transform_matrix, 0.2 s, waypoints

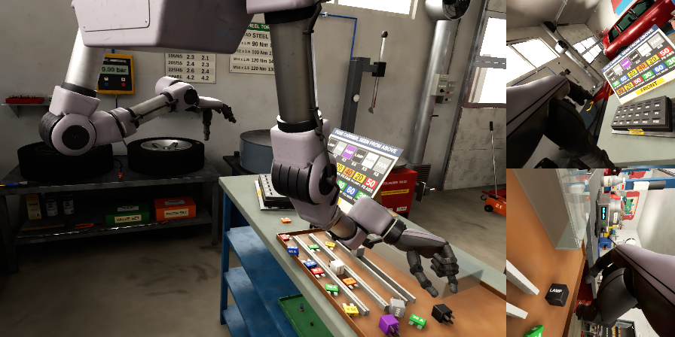R 399 -447 74, -42 -68 -60, 78 -60 14, 22, tips 15 20 124, 23 70 125, 5 43 74, -11 40 66, -27 38 60. L 408 288 310, 47 8 -88, -88 10 -46, 96, tips 15 12 123, 26 -105 124, 5 -106 125, -16 -106 122, -40 -102 103. Base. Camera -340 -513 508, 73 62 -29, 66 -75 5
right matrix: 0.460 0.784 -0.417 0.399 0.413 -0.605 -0.681 -0.447 -0.786 0.140 -0.602 0.074; gripper: 0.022; thumb: 0.015 0.020 0.124; index: 0.023 0.070 0.125; middle: 0.005 0.043 0.074; ring: -0.011 0.040 0.066; little: -0.027 0.038 0.060
left matrix: -0.052 -0.880 0.472 0.408 -0.992 0.101 0.080 0.288 -0.118 -0.464 -0.878 0.310; gripper: 0.096; thumb: 0.015 0.012 0.123; index: 0.026 -0.105 0.124; middle: 0.005 -0.106 0.125; ring: -0.016 -0.106 0.122; little: -0.040 -0.102 0.103
base: 0.000 0.000 0.000

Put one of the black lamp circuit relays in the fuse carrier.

right matrix: 0.508 0.760 -0.406 0.391 0.392 -0.623 -0.676 -0.449 -0.767 0.184 -0.614 0.061; gripper: 0.014; thumb: 0.015 0.021 0.124; index: 0.023 0.071 0.125; middle: 0.005 0.044 0.074; ring: -0.011 0.040 0.067; little: -0.027 0.037 0.060
